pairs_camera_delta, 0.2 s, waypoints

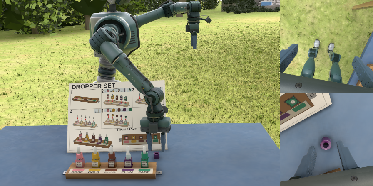R 66 215 1419, 5 97 25, 96 2 -27, 42. L 299 -263 1992, 4 97 25, -7 25 -96, 110. Base. Camera 612, -4 -97 -25

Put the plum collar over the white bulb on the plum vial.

R: position x=-1 y=+15 z=+3 rotation rx=+0.0 ry=+0.0 rz=+0.0 | L: position x=+0 y=+0 z=+0
